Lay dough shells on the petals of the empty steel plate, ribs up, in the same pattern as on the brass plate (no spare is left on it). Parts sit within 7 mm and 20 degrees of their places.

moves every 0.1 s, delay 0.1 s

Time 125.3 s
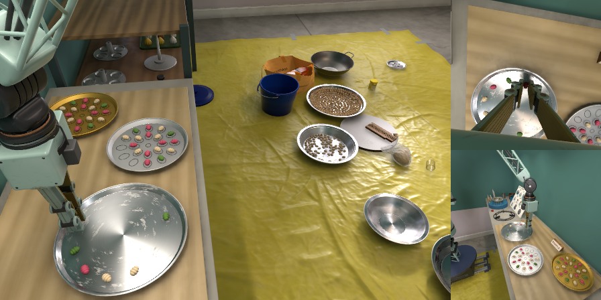C543 R419648359500600500485500599014e499481331

R504490541
R505494547
R505498548
R505500548
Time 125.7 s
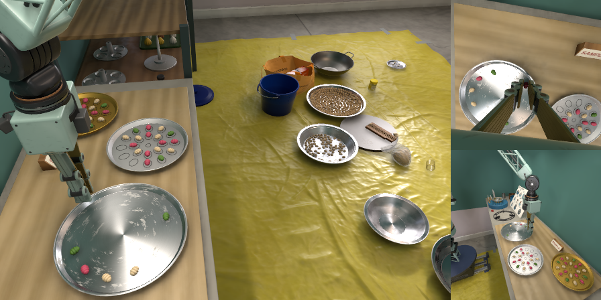C543 R421643376500600500486500599014e503481341

R505501548
R506500549501501500500
R505500549
R505501548
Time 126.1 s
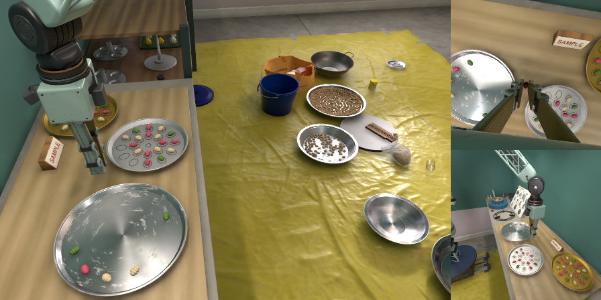C543 R424643399500600499486501599014e506488356

R505502548
R505505545
R504509539
R503509528
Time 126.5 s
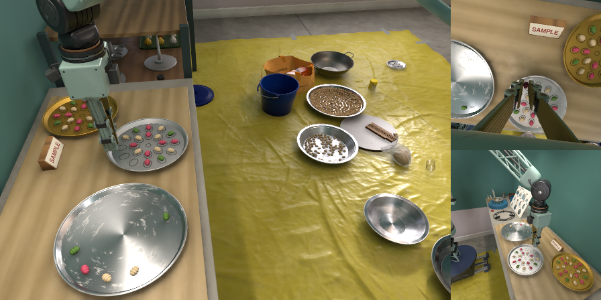C543 R426644417500600498486502599014e508494365

R502509518
R501505508
hold
hold
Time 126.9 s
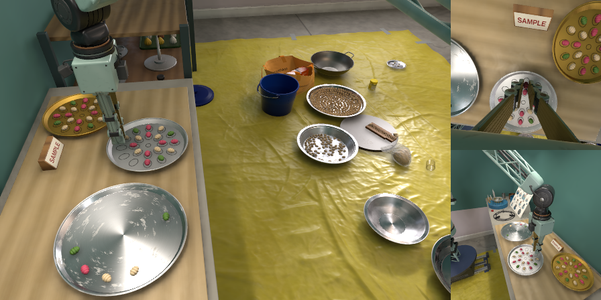C543 R427647426500600499486501599014e509499370

R499500500
hold
R500500500
hold
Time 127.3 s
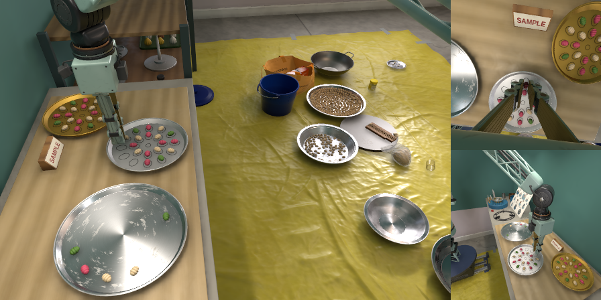C543 R427647426500600500486500599014e508499370

hold
hold
R500508500
R501516500
R501517500
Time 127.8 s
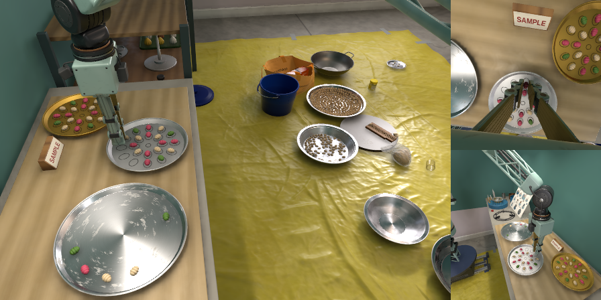C543 R427649426500600500486500599014e508500370

R500511500
R499505500
R500503500500500500507
hold
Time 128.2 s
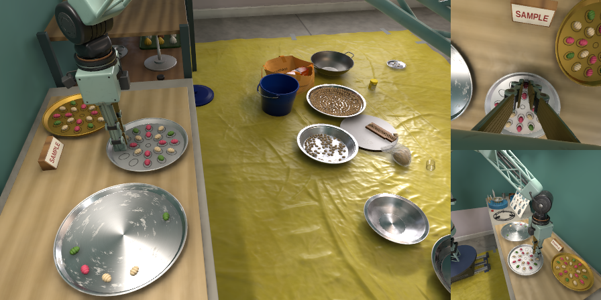C543 R427654426500600500486500599014e507503371

R500500500
hold
R500499500
R500491500
R500483498
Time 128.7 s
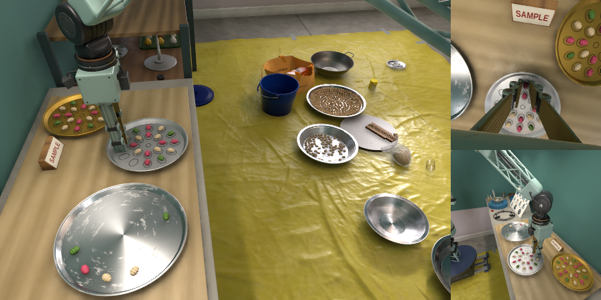C543 R427654426500600500486500599021e507502371

R499479489500498500500
R498481479500495500500
R498486467500492500500
R497489458500490499500
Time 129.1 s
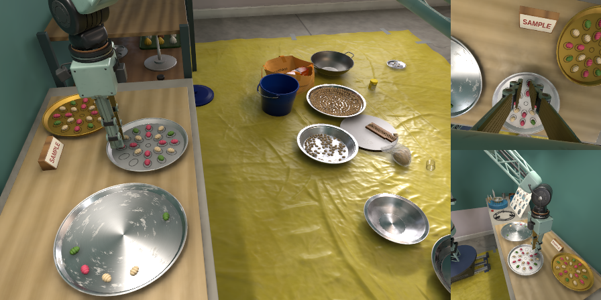C543 R426646421499600500483500599021e508496367

R496494452500488499500
R496497451500488499500
R497499450499488499500
R497500450499488499500
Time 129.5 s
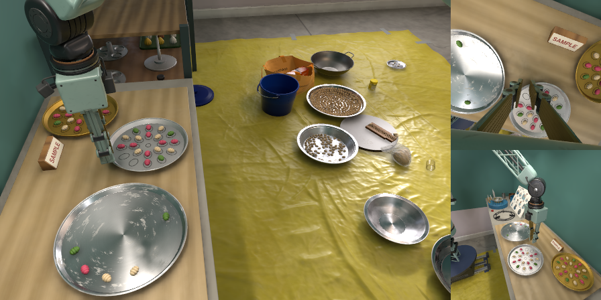C543 R425643402499600501467499594021e507486355

R497501451499488499500
R497500451499488500500
R496499450498488500500
R497500450498488499500
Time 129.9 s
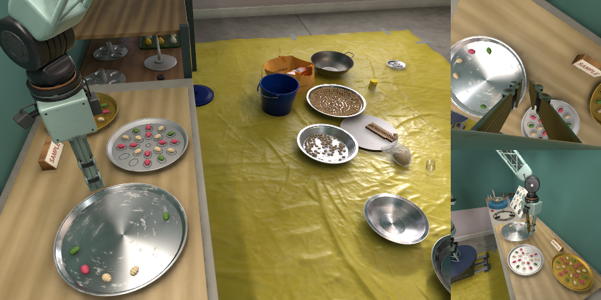C543 R423643377499600501448498585021e504479340

R496501451499488499500
R497502451499488499500
R497504455499489500500
R497507460499490500500
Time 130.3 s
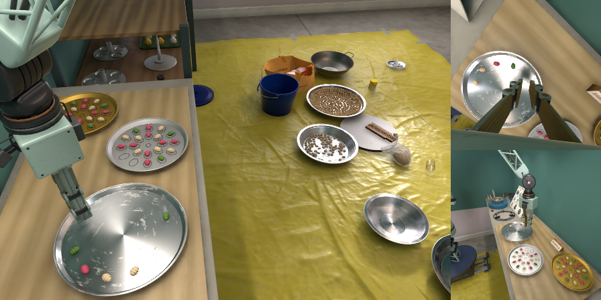C543 R422644358500600501435499576021e502477330

R498509471498493500500
R499509481498496500500
R500506493499498500500
hold
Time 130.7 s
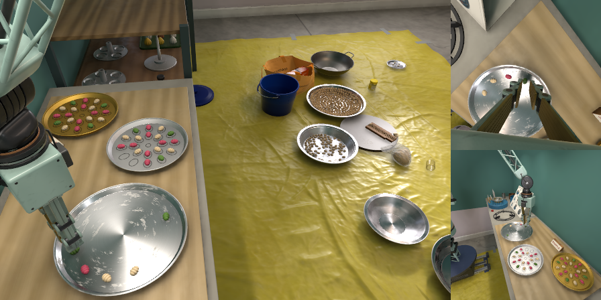C543 R421647345500600501427499568021e499477322

R500500500
hold
R500501500
R500508500
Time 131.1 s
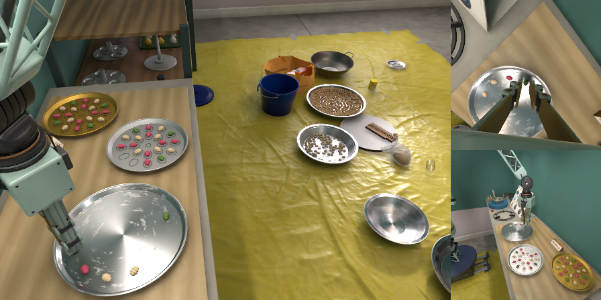C543 R421648345500600501426499568021e499477322

R500515500
R500515500500499500500
R500510500
R500505500500500500500
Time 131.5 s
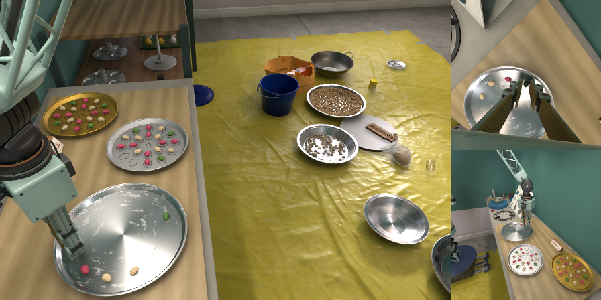C543 R421652345500600500426500567021e497480323

R500504500
hold
hold
R500500500500500500493
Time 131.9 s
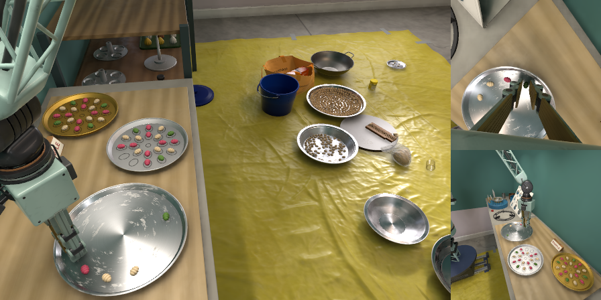C543 R421654345500600500426500567021e497482323

hold
hold
hold
R500495500
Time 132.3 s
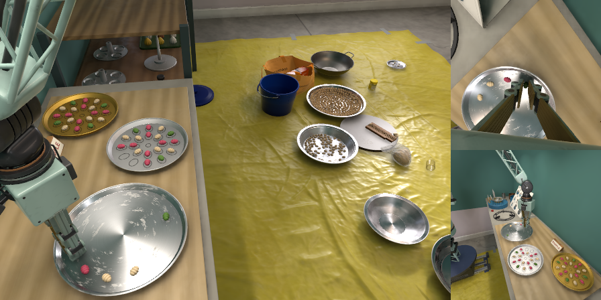C543 R421654345500600500426500567014e496482323

R500487500
R501480506
R502480516500501500500
R504483529499502500500
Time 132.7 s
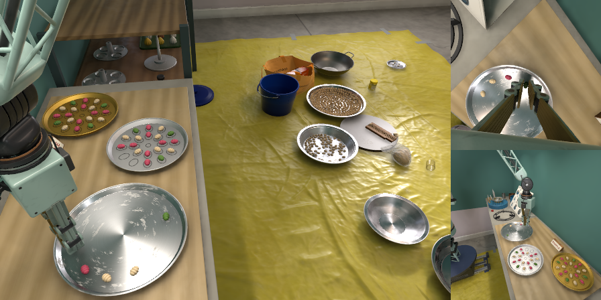C543 R421648346500600501426500567014e498478323

R505488540499503500500
R506493547500503500500
R506496549500504500500
R506499551500504500500
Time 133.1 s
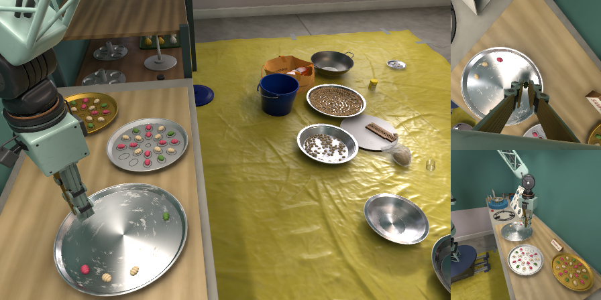C543 R424643367500600499430500571014e504477336

R507500552501504500500
R507500551501503500500
R506499551501503500500
R506501551501504500500
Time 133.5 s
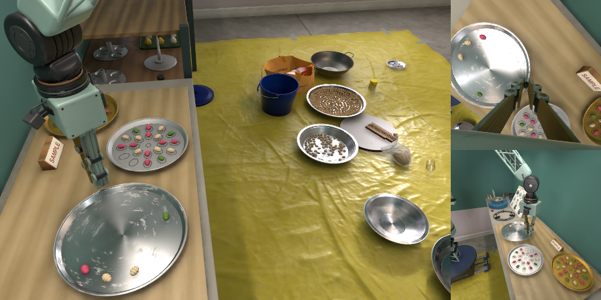C543 R427643389500600499433501575014e507482349

R507503551502504500500
R506504548502503500500
R505506544501503500500
R504509536501503500500
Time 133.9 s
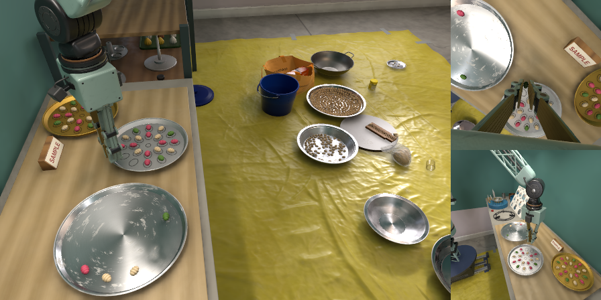C543 R429645410501600499437502578014e509489361

R503509525
R502507513502501501500
R500503505
R500500500
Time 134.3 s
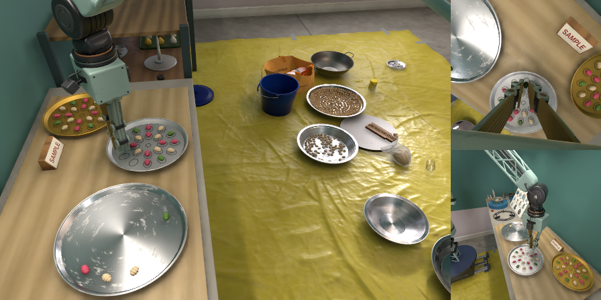C543 R430648417500600499439501579014e509493366

hold
hold
hold
R500508500
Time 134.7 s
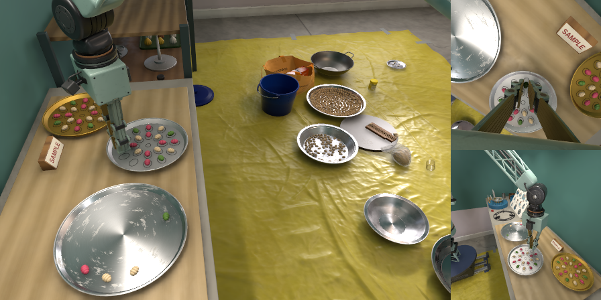C543 R431647417500600500439500579014e509492365

R500516500
R500517500
R500510499
R500505499
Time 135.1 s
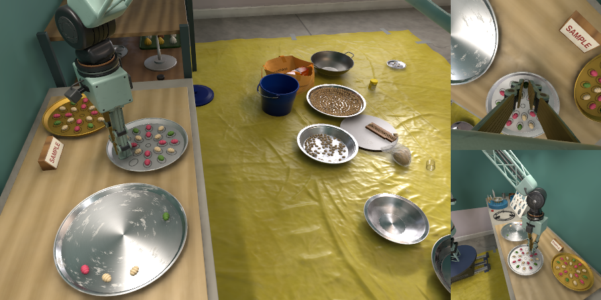C543 R431653417500600500439500579014e508495366

R500504500500500500507
hold
hold
hold
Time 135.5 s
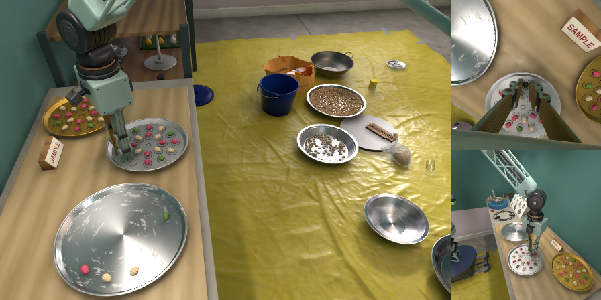C543 R431654417500600500439500579021e508496366

R500498500
R500491500
R500483498
R503480489500498500500
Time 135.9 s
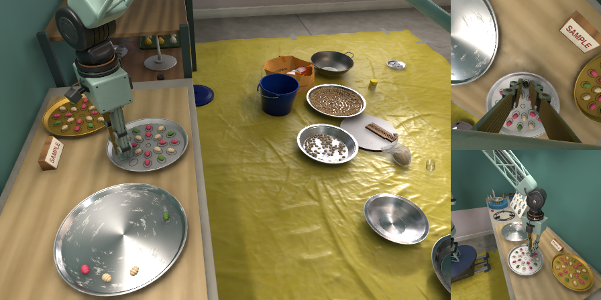C543 R430650417500600500439500579021e509493366

R507482478500496500500
R510485465500495500500
R513489457500494499500
R514494452500493499500
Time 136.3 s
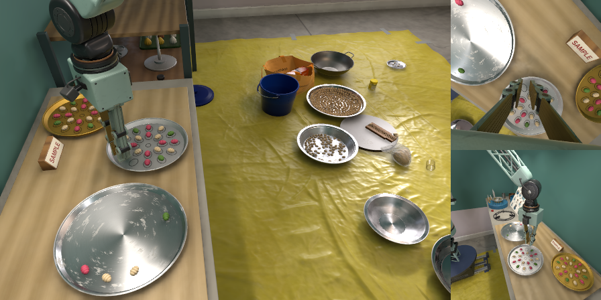C543 R434644403499600501433499575021e511481357

R515497449499492499500
R515499449499492499500
R515500449499493498500
R515500448498493498500
